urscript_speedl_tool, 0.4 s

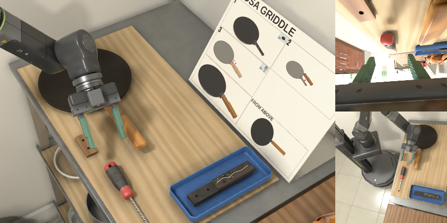R -141 907 757, 32 60 -73, 91 1 40, 64. Camera 996, 0 73 68, 100 0 0

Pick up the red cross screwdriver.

speedl(in_tool([-0.016, -0.025, 0.048, -0.27, -0.46, -0.16]), a=5)
rq_move(107)
